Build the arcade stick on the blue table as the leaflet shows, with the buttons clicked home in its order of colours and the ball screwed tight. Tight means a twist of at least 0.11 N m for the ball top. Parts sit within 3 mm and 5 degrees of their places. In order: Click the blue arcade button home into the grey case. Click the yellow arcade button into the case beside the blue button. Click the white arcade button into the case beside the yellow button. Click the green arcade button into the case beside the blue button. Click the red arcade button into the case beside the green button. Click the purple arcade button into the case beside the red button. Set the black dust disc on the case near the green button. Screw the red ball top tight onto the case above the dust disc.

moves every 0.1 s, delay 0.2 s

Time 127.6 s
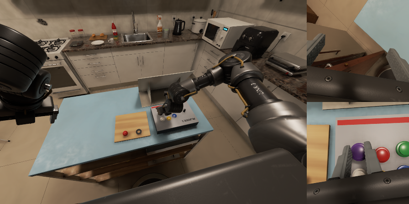C548 R513646360476583551591500542022e580555343 L394577291439578491562555556110e405478270

hold
R499504499
R499509498e496503501
R499511498e496505500
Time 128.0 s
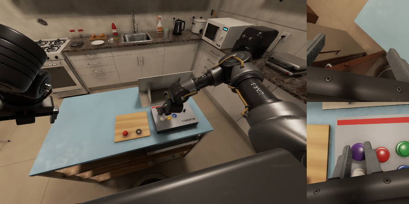C548 R513646360476583551591500542022e580555343 L394577291439578491562555556110e405478270

R499510500e499507500
R500511500e501510499
R500514500
R500514500
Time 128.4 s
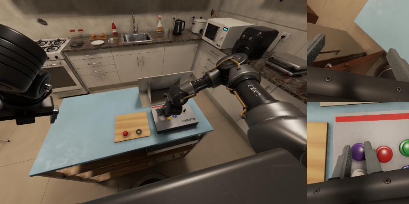C548 R513651359476583551591500542022e579558343 L394577291439578491562555556110e405478270

R500514499
R500510499
hold
hold
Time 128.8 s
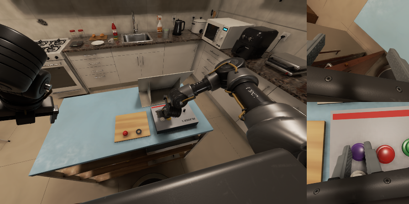C548 R512654360476581553591499542022e580561344 L394577291439578491562555556110e405478271

hold
R500506499
R500501499497500499513
hold
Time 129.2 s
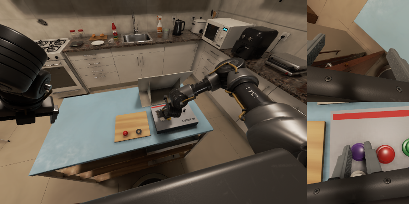C548 R513654360476581553591500542022e580561343 L394577291439578491562555556110e405478271

R500500500499500500500
hold
R500496499
R499487498
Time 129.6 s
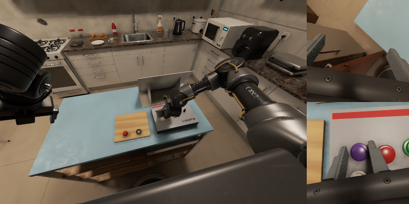C548 R513654359476583551591500542035e580560343 L394577291439578491562555556110e405478270

R495478496500500500518
R484474488500497500500
R472477478500493499500
R462486471499490499500e458486504
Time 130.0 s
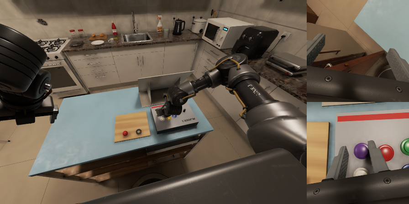C548 R510646357475583551590500543045e577555343 L394577291438578491562555556110e405478270

R458495468499490499500
R457500467500490500500
R457501466500490500500
R458503467499489500500
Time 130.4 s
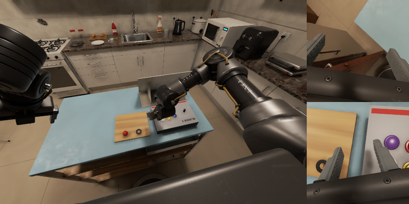C548 R494643345469583547583500555053e559552345 L394577291439578491562555556110e405478270

R459506468499489500500
R466518472500488499500e470519494
R475530479500488499500e485528495
R487533489500491500500e502531498
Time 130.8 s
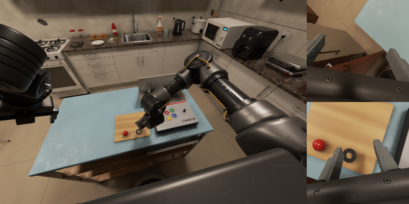C548 R478646332463584541574500568053e542557342 L394577291439578491562555556110e405478270

R496527496499494501500
R501515500
R502506500500498500500
R500500500
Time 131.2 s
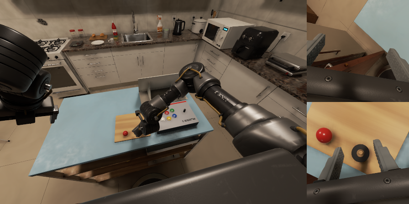C548 R474657328459584536567500574053e543567341 L394577291439578491562555556110e405478270

hold
hold
R500509500
R499518499
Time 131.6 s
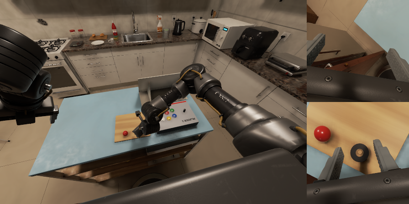C548 R474657329459584536566500575053e544567342 L394577291439578491562555556110e405478271

R499522499
R499518499
R500511499
hold
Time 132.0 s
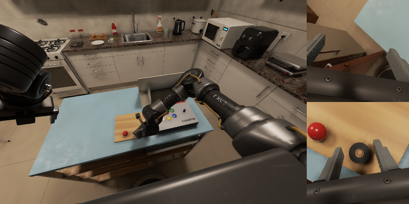C548 R474665328459584536566500575053e545573340 L394577291439578491562555556110e405478270

R500500500
R500500500500500500460
R500500500500500500460
R500500500500500500460
hold
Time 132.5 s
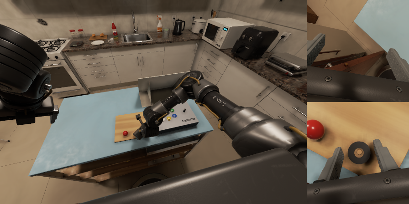C548 R474666328459584536566500575053e545574340 L394577291439578491562555556110e405478270

R500499500500500500460
hold
hold
hold
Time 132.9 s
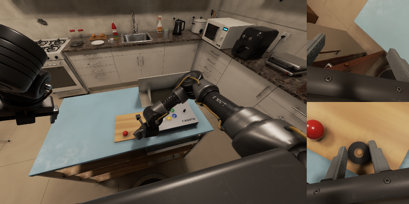C548 R474666328459584536566500575038e545574340 L394577291439578491562555556110e405478270

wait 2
R500487500
R500472500e495477504
R500457500e492463505
R502450501500501500500e492455504
R511452507500504500500e500454503
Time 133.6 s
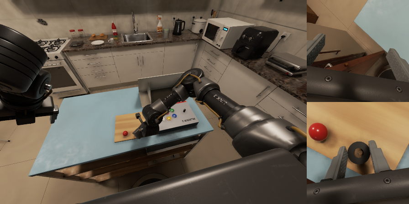C548 R474658328459584536566500575038e543566341 L394577291438578491562555556110e405478270

R522460516500507500500
R535476525500510499500
R544490531500512500500
R550499533500513500500
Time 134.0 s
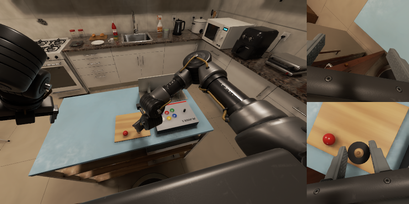C548 R480640333461583539571500571038e549550344 L394577291439578491562555556110e405478270

R551501531500514500500
R551500530500514500500e547495499
R551500527500514500500
R553500525500514500500
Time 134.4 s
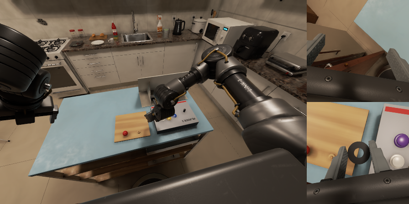C548 R499639345469584545583500556038e568549344 L394577291439578491562555556110e405478270

R554500523500514500500
R555500521500514500500
R556500518500514499500e544497487
R556500516500513499500e544496484 Le500500501
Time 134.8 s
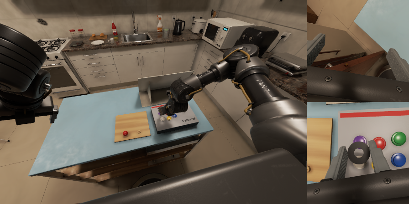C548 R521639356478584550592501539038e589548341 L394577291439578491562555556110e405478270

R555500514500513500500e545498481
R556502512500514500500e543501480
R552502511501514500500e536501481
R538511508500512499500
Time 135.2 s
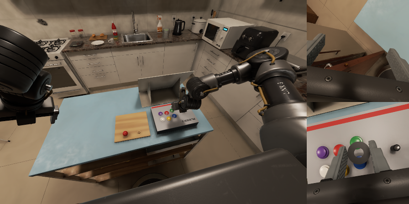C548 R544639362488584553598500521038e607548334 L394577291439578491562555556110e405477270

R520518504500509500500
R507513502
hold
R499500500
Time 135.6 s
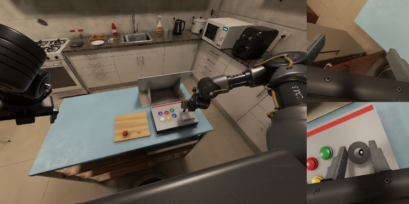C548 R557644365497584554600500505038e612551331 L394577291438578491562555556110e405478270

hold
hold
R501506500
R500512501
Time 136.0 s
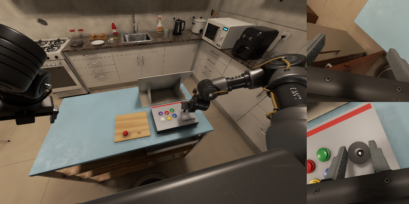C548 R557645366497584555600500505038e613551331 L394577291439578491562555556110e405478270

R500517500
R500518500
R500517499
R500514499500500500500
